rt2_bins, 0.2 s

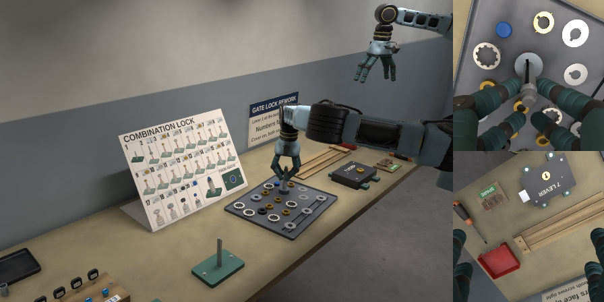R 471 -199 379, 0 0 -100, 44 90 0, 112, tips 19 -66 131, 19 66 131, -19 66 131, -19 -66 131. L 546 200 83, 0 0 -100, -87 -50 0, 10, tips 19 13 131, 19 -13 131, -19 -10 130, -19 10 130. Base. Camera -143 1153 660, 66 -64 -39, -69 -72 2

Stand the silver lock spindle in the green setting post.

0 128 128 128 128 128 128 0 128 128 128 128 128 128 128 128 128 128 128 128 128 128 128 128 128 128 255 128 123 126 128 135 125 128 134 125 128 122 125 128 128 128
